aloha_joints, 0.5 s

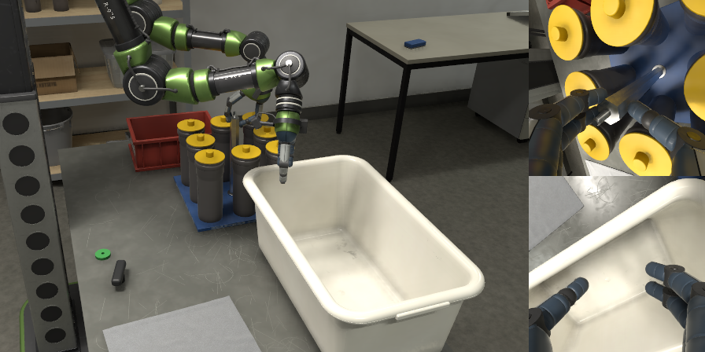R joints 25 14 90 -41 -101 -99, 478 -481 333, -1 1 -100, 43 90 0, 61, tips 0 -39 145, 12 39 147, -12 38 146. L joints -33 27 62 -3 -79 -164, 493 -64 274, -47 16 -87, 83 -27 -49, 23, tips 0 20 144, 12 -18 146, -12 -22 147. Torso joints 844. Base. Camera -24 -1627 1038, 32 80 -50, 94 -35 4
[-0.582, 0.473, 1.078, -0.054, -1.375, -2.870, 0.18, 0.000, 0.020, 0.144, 0.012, -0.018, 0.146, -0.012, -0.022, 0.147, 0.431, 0.246, 1.571, -0.713, -1.770, -1.728, 0.48, 0.000, -0.039, 0.145, 0.012, 0.039, 0.147, -0.012, 0.038, 0.146, 0.844, 0.000, 0.000, 0.000]

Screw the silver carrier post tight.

[-0.506, 0.358, 1.257, -0.166, -1.551, -1.932, 0.36, 0.000, 0.031, 0.145, 0.012, -0.031, 0.147, -0.012, -0.030, 0.147, 0.430, 0.245, 1.574, -0.714, -1.771, -1.728, 0.49, 0.000, -0.039, 0.145, 0.012, 0.039, 0.147, -0.012, 0.039, 0.146, 0.844, 0.000, 0.000, 0.000]
